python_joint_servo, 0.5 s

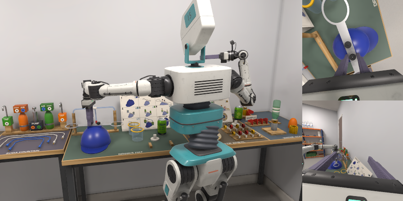R joints 28 47 41 133 -67 83 4, 350 -234 552, 58 81 -7, 81 -58 -7, 128. L joints 80 61 -83 64 -94 87 -116, 514 513 142, 0 0 -100, -88 47 0, 33. Torso joints 382. Base. Camera -1049 713 693, 89 -37 -26, -38 -92 -1
right.servo_j([0.482, 0.820, 0.720, 2.314, -1.171, 1.441, 0.078])
right.gripper.move(0.128)
left.servo_j([1.393, 1.071, -1.440, 1.113, -1.636, 1.511, -2.018])
left.gripper.move(0.033)
torso.move(0.382)
base.move(0.000, 0.000, 0.000)

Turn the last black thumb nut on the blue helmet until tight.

right.servo_j([0.482, 0.820, 0.717, 2.314, -1.173, 1.440, 0.078])
left.servo_j([1.382, 1.068, -1.437, 1.106, -1.638, 1.502, -1.902])
left.gripper.move(0.000)
